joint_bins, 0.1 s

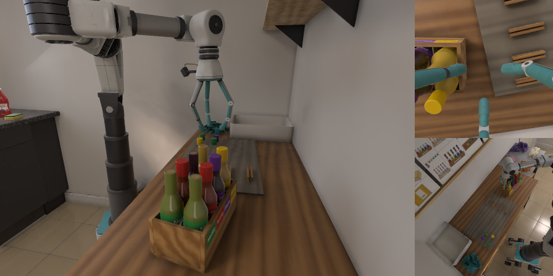R joints 58 91 -57 119 90 -89 -2, 421 -512 244, 5 0 -100, 86 50 4, 56, tips 0 -34 199, 30 17 199, -30 17 199. Torso joints 487. Base. Camera 301 -1200 427, 15 94 -30, 99 -15 1

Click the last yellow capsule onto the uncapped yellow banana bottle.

126 122 128 135 124 128 140 80 128 128 128 128 128 128 128 128 128 128 128 128 128
